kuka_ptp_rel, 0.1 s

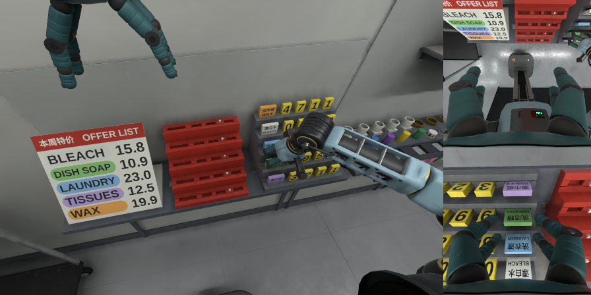R joints 30 63 -40 119 -130 78 135, 485 -283 940, 39 0 -92, 0 100 0, 57, tips 19 -37 131, 19 36 131, -19 36 131, -19 -36 131. L joints 153 15 -123 78 -31 98 -41, 418 68 1319, 0 0 -100, 0 -100 0, 112, tips 19 66 131, 19 -66 131, -19 -66 131, -19 66 131. Torso joints 753. Base. Head -11 49. Camera 130 -17 1451, 65 -13 -75, -20 -98 0

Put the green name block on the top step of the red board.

R: PTP_REL {A1 -0.05, A2 -0.03, A3 -0.02, A4 -0.07, A5 -0.06, A6 -0.09, A7 -0.02}
R: GRIP(62.3)
